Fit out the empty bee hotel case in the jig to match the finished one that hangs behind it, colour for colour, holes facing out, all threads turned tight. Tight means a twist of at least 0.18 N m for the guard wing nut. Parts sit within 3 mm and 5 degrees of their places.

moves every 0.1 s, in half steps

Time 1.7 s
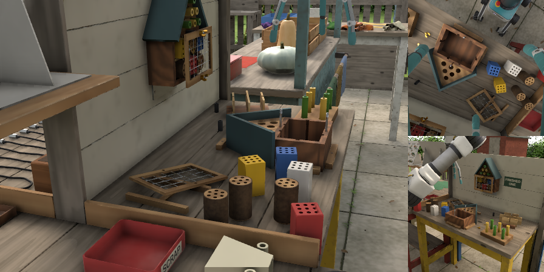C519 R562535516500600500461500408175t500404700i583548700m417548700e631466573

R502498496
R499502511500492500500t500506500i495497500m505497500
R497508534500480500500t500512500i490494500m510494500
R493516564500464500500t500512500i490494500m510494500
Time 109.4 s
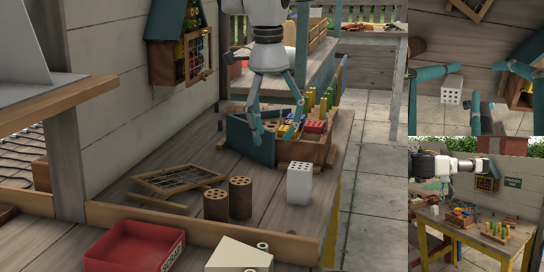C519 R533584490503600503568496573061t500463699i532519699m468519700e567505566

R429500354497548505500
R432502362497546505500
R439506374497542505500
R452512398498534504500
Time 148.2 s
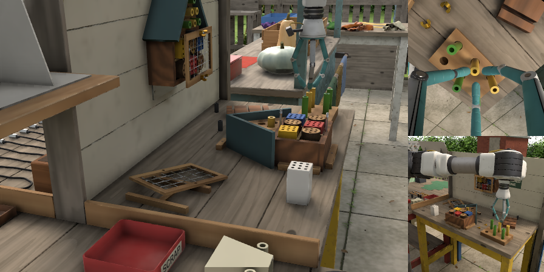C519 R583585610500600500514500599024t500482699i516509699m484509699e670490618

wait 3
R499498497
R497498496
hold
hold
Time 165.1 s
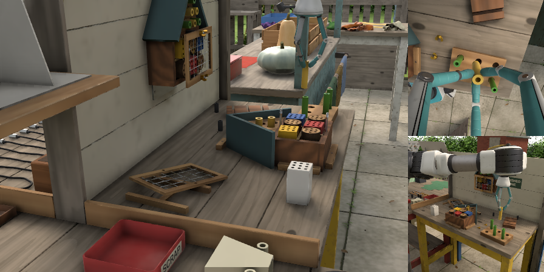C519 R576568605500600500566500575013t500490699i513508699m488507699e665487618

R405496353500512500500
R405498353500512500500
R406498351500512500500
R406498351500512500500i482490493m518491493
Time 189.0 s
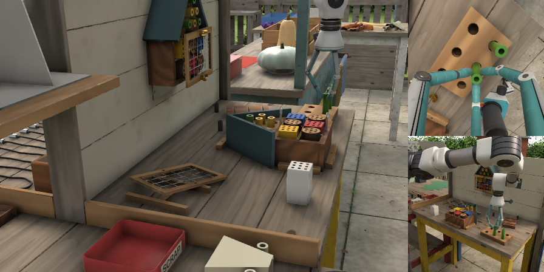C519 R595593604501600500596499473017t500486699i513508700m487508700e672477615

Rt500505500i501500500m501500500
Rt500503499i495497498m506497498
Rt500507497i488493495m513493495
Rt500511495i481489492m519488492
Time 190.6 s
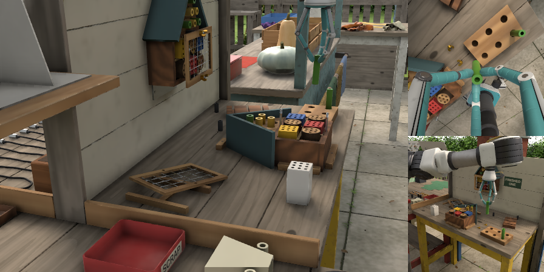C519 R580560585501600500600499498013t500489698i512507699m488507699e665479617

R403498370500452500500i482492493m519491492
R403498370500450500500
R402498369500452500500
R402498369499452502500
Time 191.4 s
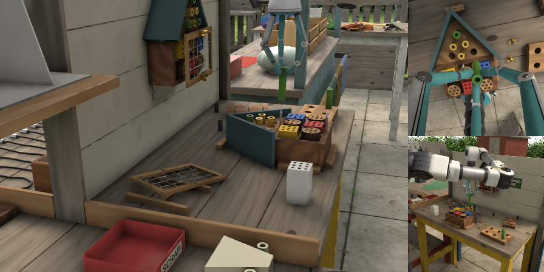C519 R548561545501600500587499549013t500489698i512507699m489507699e609513608

R421532390500460500500t500510497i481493493e395508433
R445560422501472503500
R471576455501484503500
R491574482
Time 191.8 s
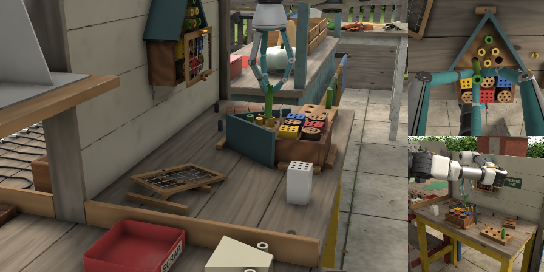C519 R539570533501600501578499562014t500489698i512508699m488507699e595515599

R499556493499496502500
hold
hold
hold
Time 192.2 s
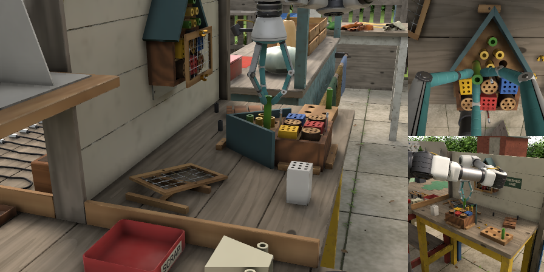C519 R539576533501600500578499563014t500489698i512508699m488507699e596518599

hold
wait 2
Rm519492492
R505496498
hold
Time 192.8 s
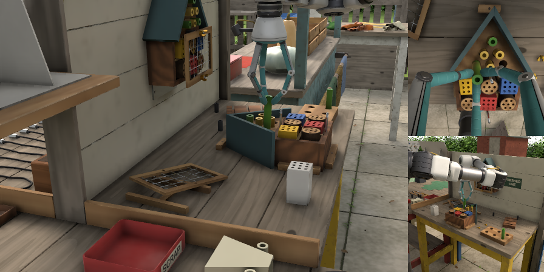C519 R539576533500600500578500563014t500489698i512508699m489507699e596518599

hold
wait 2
R502500496
R500502496502500496500
R501506494
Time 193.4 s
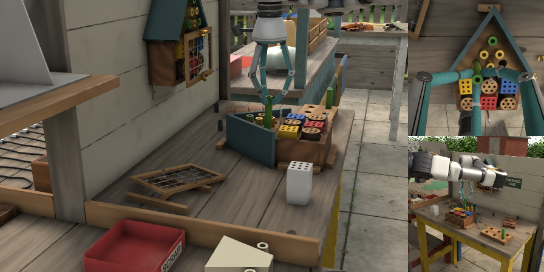C519 R539576533501600500578499563014t500489698i512508699m489507699e596518599

R501508494
R502510496
R503512499
R503512499
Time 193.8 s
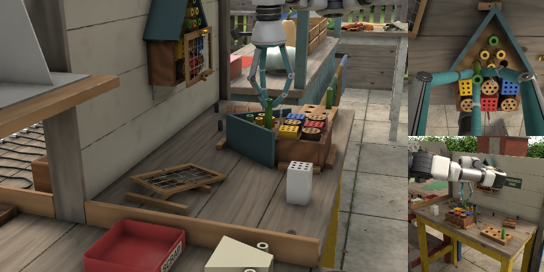C519 R539578532502600501578498563014t500489698i512508699m489507699e595519598

R503514499
R504514497
R504514497
R504514497
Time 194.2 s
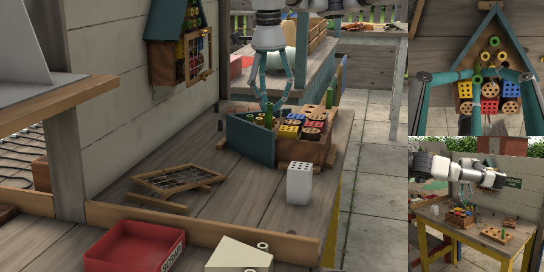C519 R539580532502600501578498563014t500489698i512508699m489507699e596520598

R501512498
R501512498t500509497i481493493m520492492
R501512498
R504514497
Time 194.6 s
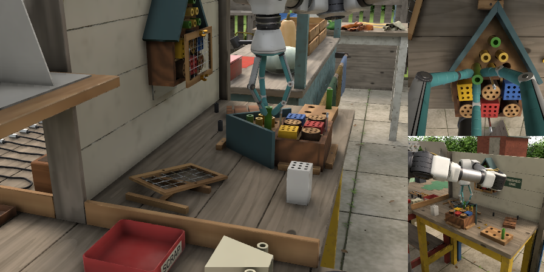C519 R539583532502600501578498563014t500489698i512508699m489508699e596520598

R504514497
R504514497
R503514499
R503514499
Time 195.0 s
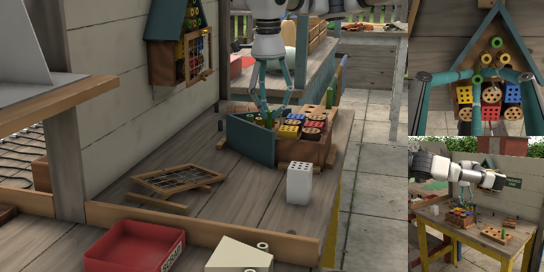C519 R539586532502600501578498563014t500489698i512508699m489508699e596521598

R501512498
R501512498
R502512496
R504514497
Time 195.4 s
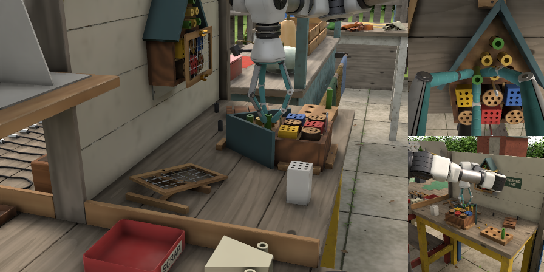C519 R539588533502600501578498563014t500489698i512508699m489508699e596522598

R504514497
R503514499
R503512499
R501512498
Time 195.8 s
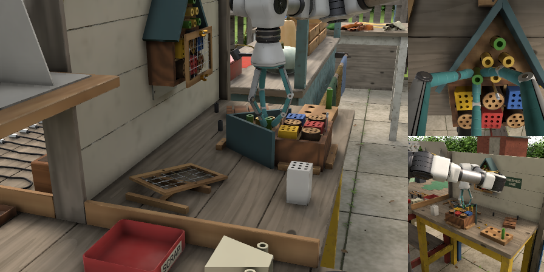C519 R539590532502600501578498563014t500489698i512508699m489508699e597523598

R501512498
R502514496
R502514496t500508498m521492491
R504510497
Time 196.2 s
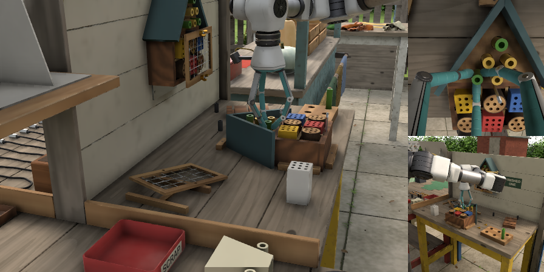C519 R539592532502600501578498563014t500489698i512508699m489507699e597523598

R503498499
R503496499
hold
hold
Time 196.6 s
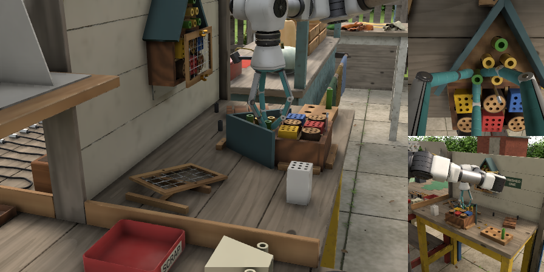C519 R539592532502600501578498563014t500488699i512508699m489507699e597523598

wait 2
Rt500507498i484495495m516493494
Rt500503499i494498498m506497498
Rt500499500i501500500m500501500
Ri501501500m499501500
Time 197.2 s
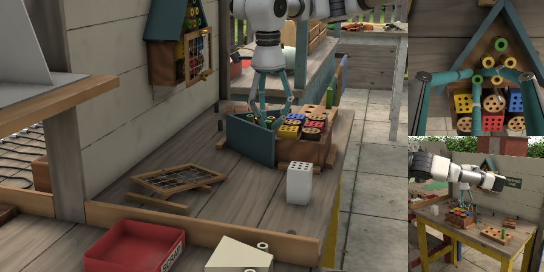C519 R539592532502600501578498563017t500487699i514508699m488508699e597523598

Rt500498500i501501500m499501500
Rt500498500i501501500m499501500
Rt500498500i501501500m499501500
Rt500497500
R501494498i501500500m499500500
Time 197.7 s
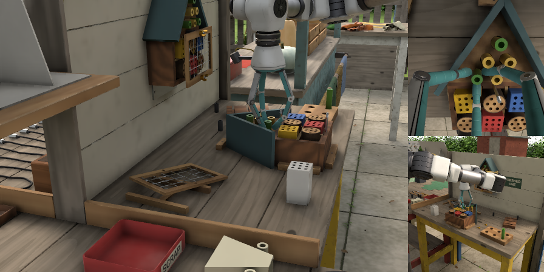C519 R539592532502600501578498563021t500484699i515510699m486509699e597523598

R501476498t500498500m498500500
R503452499
R514426513
R530412535
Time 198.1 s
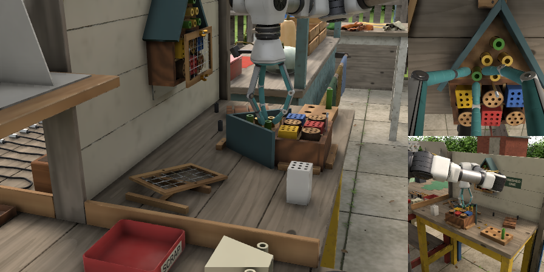C519 R539587533502600501578498563024t500482699i516509699m484509699e597522598

R553426568
R576452600502502501500
R591478618
R599490629500502500500
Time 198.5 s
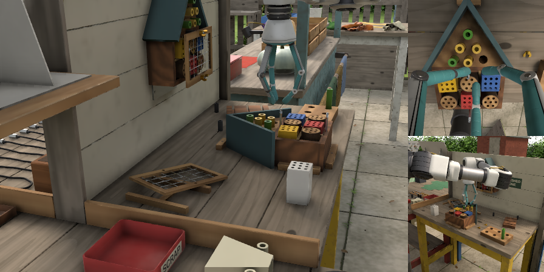C519 R549578546501600501578498563024t500482699i516509699m484509699e610514608

R600494632500502500500
R600496632
R599496629500502500500
R599496629500502500500
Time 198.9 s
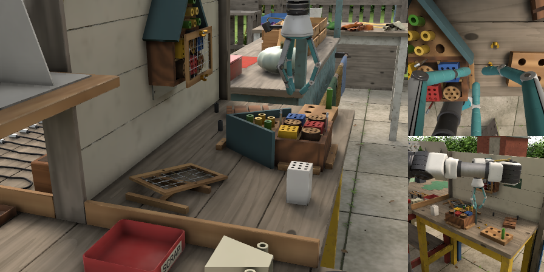C519 R564578567501600501579499562024t500482699i516509699m484509699e635500618

R598494631e661392508
R600494632500502500500e653398493
R600494632e649406482
R600496632500504500500e636418473
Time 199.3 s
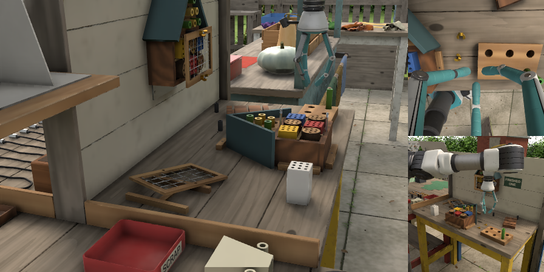C519 R579577588501600501579499561024t500482699i516509699m484509699e660484618

R600496632e623432467
R598498631e615446465
R590508620499502502500
R579520603
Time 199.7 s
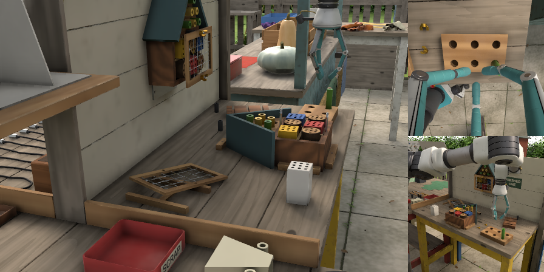C519 R594578608501600501580499560024t500482699i516509699m484509699e678474613

R556534572
R532542540
R513534515
hold
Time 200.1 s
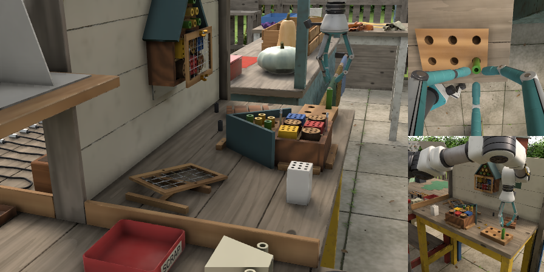C519 R601583617500600500580500560024t500482699i516509699m484509699e683473611

hold
R501500498
hold
hold
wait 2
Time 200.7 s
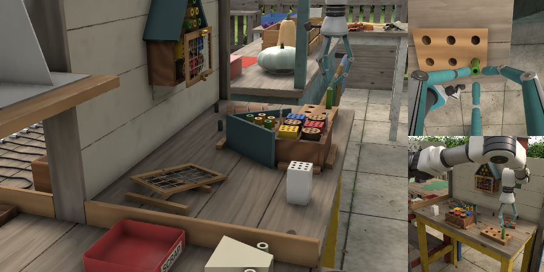C519 R602585618500600500580500560024t500482699i516509699m484509699e683473611

R499498497
R497498496
hold
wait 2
R499510497t500496500i502501500m498501500
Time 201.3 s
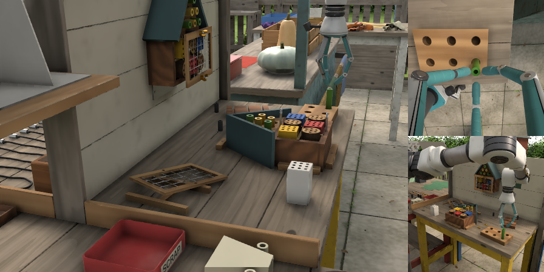C519 R601585618500600500580500560024t500482699i516509699m484509699e682473611

R499524497t500495500i504502500m496502500
R500534496
R500536496
R502534496
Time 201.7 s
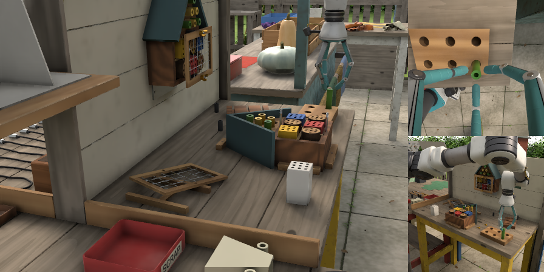C519 R601589617500600500580500560033t500477699i520511699m480511699e680474612

R501530498
R501520498
hold
hold
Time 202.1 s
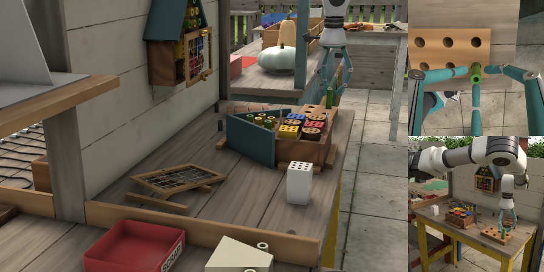C519 R601593618500600500580500560033t500477699i520511699m480512699e679475613

hold
hold
Rt500504500i496498500m504497500
hold
Ri496498500m504498500
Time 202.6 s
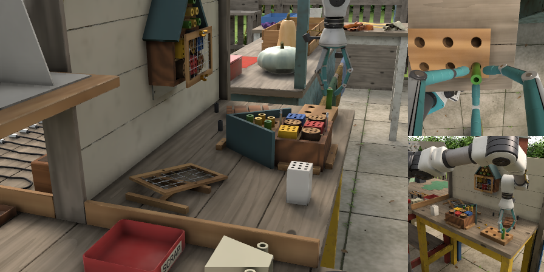C519 R601593617500600500580500560026t500481699i517510699m483509699e679475613

Rt500504500i496498500m504498500
Ri496498500m504498500
Rt500504500i496498500m504498500
Rt500504501i496497500m504498500
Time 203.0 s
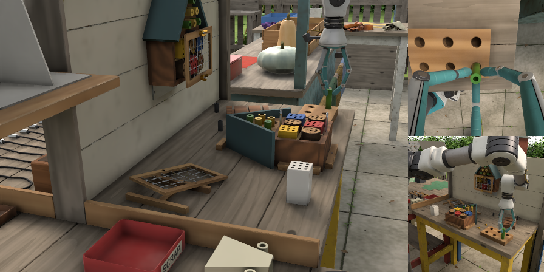C519 R601593617500600500580500560018t500484699i513508699m487507700e679475613

Rt500499501i499499500m501500500
Rt500504498i493496497m507496497
Rt500509496i487492494m514492494
Rt500514495i483491493m518490493
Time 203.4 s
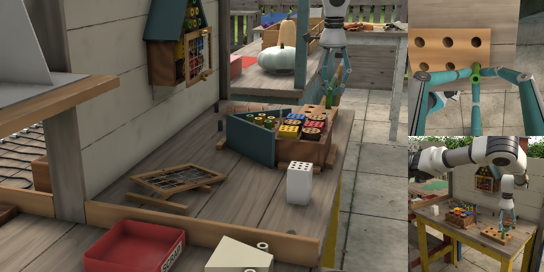C519 R601593617500600500580500560014t500486699i511506699m489507699e679475613

Rm517490493
R501484498
R501462498t500512496e513500495
R500426496e525490490
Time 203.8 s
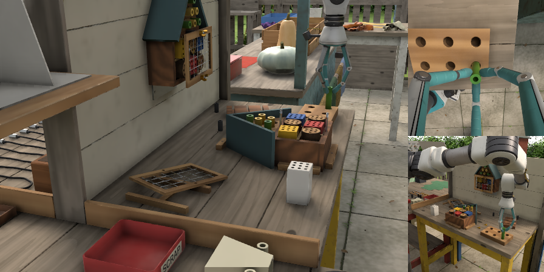C519 R601591618500600500580500560014t500486699i511507699m489507699e679475612

R495392491e534484485
R482376473
R457382443
R432408411
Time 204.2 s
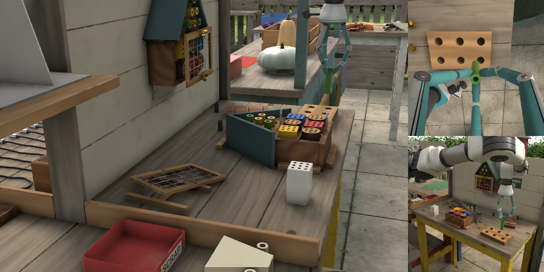C519 R598573613500600500580500560014t500486699i511507699m489507699e683472610

R411444387500498500500
R400472373
R395490368e376564539
R394496366500498500500
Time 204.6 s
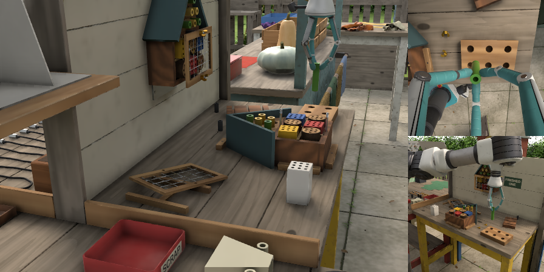C519 R584568597500600501580500560014t500486699i511507699m489507699e669476615

R394498366
R395498364500498500500
R395498364
R395500364500498500500
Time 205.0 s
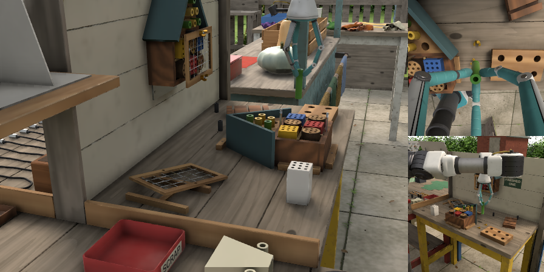C519 R565568574500600501579499561014t500486699i511507699m489507699e645493619

R395500364499498502500m516489493
R402506369
R410516380499498502500
R430528406
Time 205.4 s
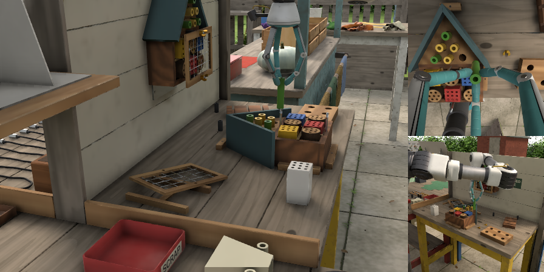C519 R549570554500600500578500562014t500486699i511507699m489506699e618511612

R457540439
R480538468
hold
hold
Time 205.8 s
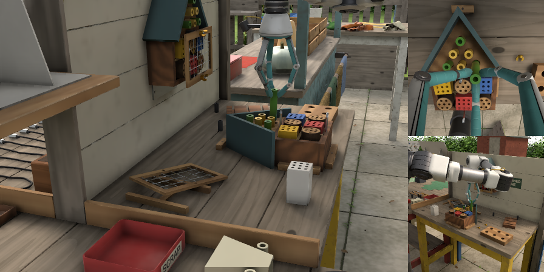C519 R545575549500600500578500562014t500486699i511507699m489506699e610517608

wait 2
R503498499
hold
Ri486490494
hold
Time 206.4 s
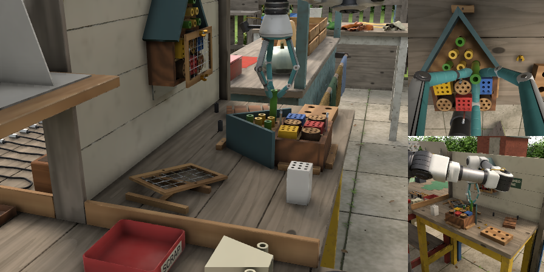C519 R545576549500600500578500562014t500486699i511507699m489506699e610517608

hold
R505498498
hold
hold
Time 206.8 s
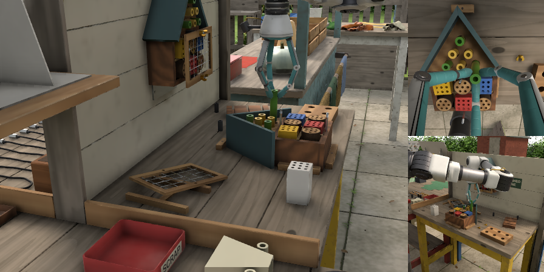C519 R545576549500600500578500562014t500486699i511506699m489506699e611517608

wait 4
R504500497
R504504497
R504510497i485492494m516489493
R504512497
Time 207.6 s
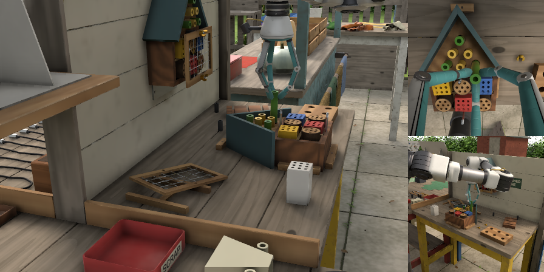C519 R546577549500600500578500562014t500486699i511506699m489506699e611517608

R502514496
R501512498
R501512498
R503512499
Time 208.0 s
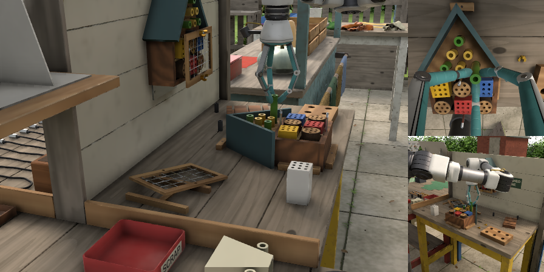C519 R546579549500600500578500562014t500486699i511507699m489506699e611518608

R503514499
R504514497
R504514497
R504514497
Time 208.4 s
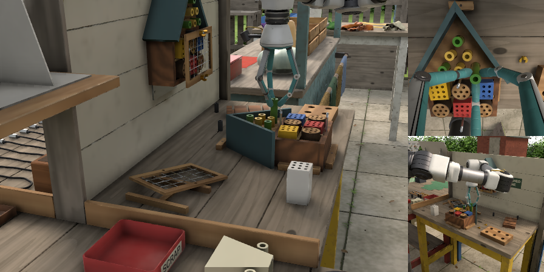C519 R546582549500600500578500562014t500486699i511507699m489506699e611518608

R503514499
R503512499
R501512498
R502512496
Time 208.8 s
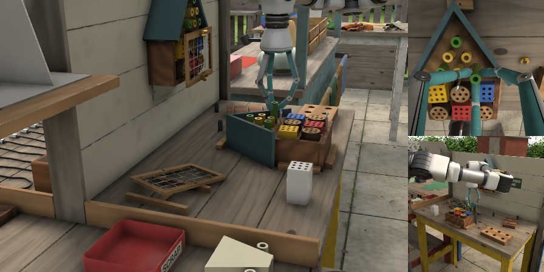C519 R546584549500600500578500562014t500486699i511507699m489506699e612519608

R502514496
R502514496
R503514499
R503512499
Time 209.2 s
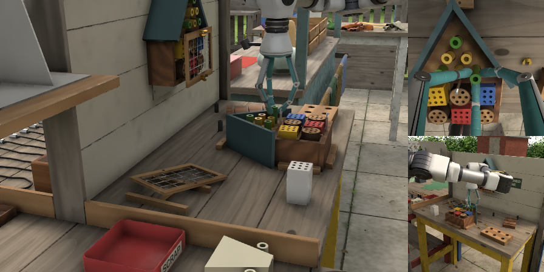C519 R546587549500600500578500562014t500486699i511507699m489506699e612519608

R503512499
R501512498
R501514498t500513495i486490494
R502514496
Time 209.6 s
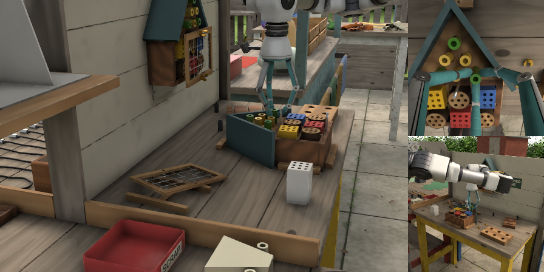C519 R546589549500600500578500562014t500486699i511506699m489506699e612520608

R504514497
R504512497
R504512497
R503512499
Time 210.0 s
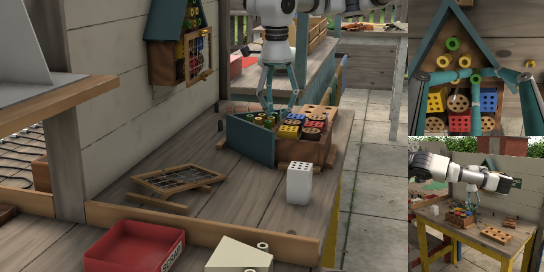C519 R546592549500600500578500562014t500486698i511506699m489506699e612521608

R501512498
hold
R503496499
R503496499
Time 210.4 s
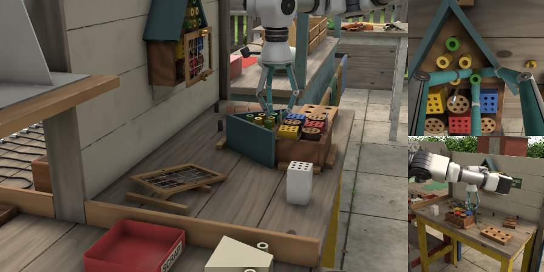C519 R546592549500600500578500562014t500486698i511506699m489506699e612521608

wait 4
Rt500508498i491495497m510493496
Rt500501500i498499500m502499500
Rt500499500i501500500m499500500
Rt500499500i501501500m499501500
Rt500499499i501501499m499501499
hold
R502488496
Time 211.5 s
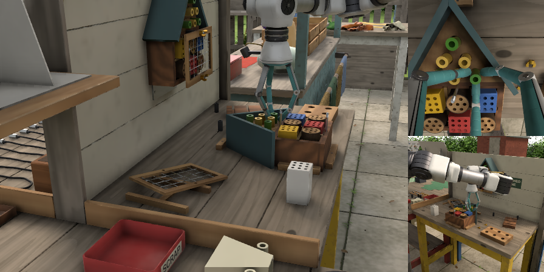C519 R546592549500600500578500562019t500484698i513507699m487508699e613521608

R501466498
R496448507500510500500t500500501i502501501m498501501
R482440531496530500500
R467446557490554497500t500499501i502501501
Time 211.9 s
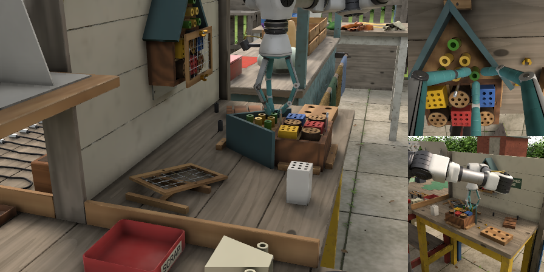C519 R545586550500600500581500559021t500483699i514508699m485508699e612519608

R454458580486574497500m499501500
R447472590484584497500
R445482593486588497500
R445490593486588497500t500499500
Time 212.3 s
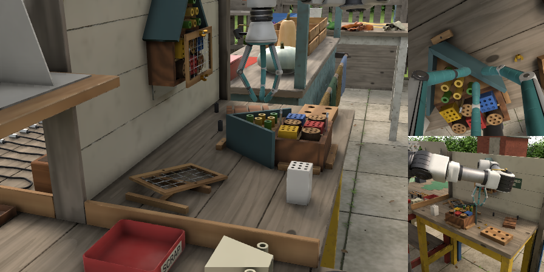C519 R537581563500600491598502521023t500483699i515509700m484509699e616516610

R444494595486590497500
R445500593483590498500
R443504593485590499500
R442514587485590499500
